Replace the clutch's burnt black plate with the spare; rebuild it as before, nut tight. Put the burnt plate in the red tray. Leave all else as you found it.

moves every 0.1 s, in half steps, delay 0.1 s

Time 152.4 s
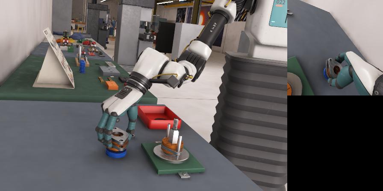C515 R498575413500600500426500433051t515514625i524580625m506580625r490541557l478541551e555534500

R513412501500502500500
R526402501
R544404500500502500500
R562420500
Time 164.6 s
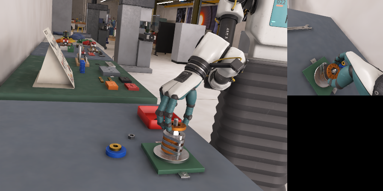C515 R534562412500600500419500442050t515513624i524578625m507578626r490543556l478542551e582541496

R502510501t502514498
R501508503
R502508501
R502506501
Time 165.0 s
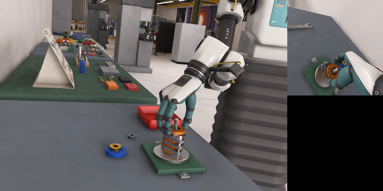C515 R534564412500600500419500442050t516513624i524578625m507578626r490543556l478542551e582542497

R504502502
hold
hold
R502498501t500513499
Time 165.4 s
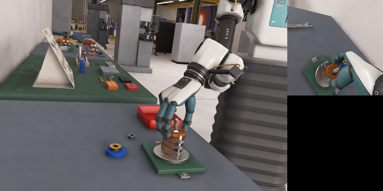C515 R534565413500600500419500442050t516513624i524578625m507578626r490543556l478542551e583542498

Rt500506500i500497500m500497500
Rt500499500i500501500m500501500
Rt500498500i500503500m500503500
Rt500496500i500504500m500504500
Rt500492500i500509500m500509500r500498502l500499502
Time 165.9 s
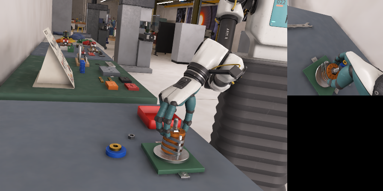C515 R534565413500600500419500442054t515511624i524580625m507580626r490543556l478542551e583542498

Rt500494500r500499504
Rt500497500i500505500m500505500r500498507l501498506
Rl501499503
R502486501r500500504l501497504
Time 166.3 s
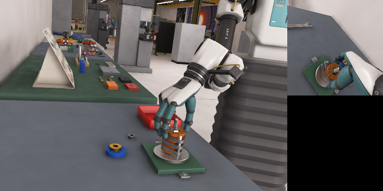C515 R534566413500600500419500442068t515505624i524588625m507588626r490541562l478540556e582542498

R502470501r500500502l501499503
R502450501r500500502
R502438501
R488438501502498501500r500500502l500500501
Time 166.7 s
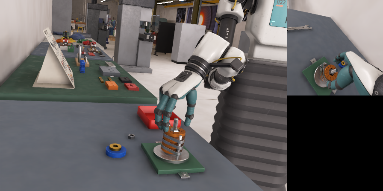C515 R533558413500600500419500442068t515505624i524588625m507588626r490541565l479539559e582541495

R469446501502496501500r500499501l500500501
R440460501500494500500r500499501
R415474503500494500500
R397490504500494500500
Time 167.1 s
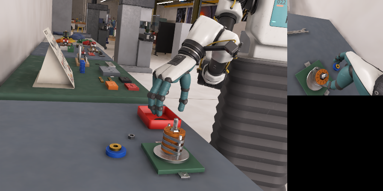C515 R526551413500600500420500440068t515505624i524588625m507588626r490540566l479539559e575539493

R395506505500494500500
R403528504500494500500
R414550505499494502500
R437574504497494501500
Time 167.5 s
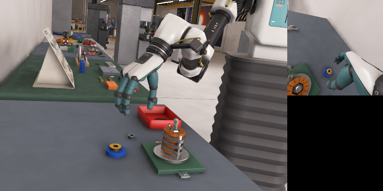C515 R506554413500600501423501436068t515505624i524588625m507588626r490540566l479539559e558533496

R456588504497494501500
R479584503499494502500
R493564501499496502500
R502540501
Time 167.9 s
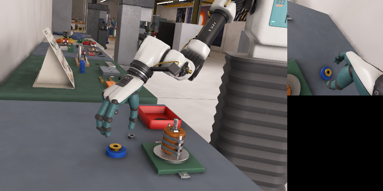C515 R497570413500600500425500433068t515505624i524588625m507588626r490540566l479539559e553533500

R504518502
hold
hold
hold
R502508501
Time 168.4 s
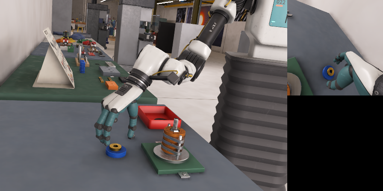C515 R497574413500600500426500433068t515505624i524588625m507588626r490540566l479539559e555533500

R500518500
R502528501
R502528501
R504528502
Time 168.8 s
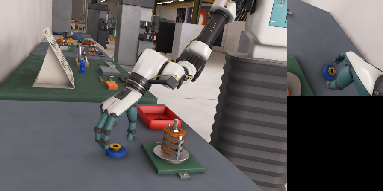C515 R497578413500600500426500433068t515505624i524588625m507588626r490540566l479539559e556534500

R502522501
R502512501
hold
hold
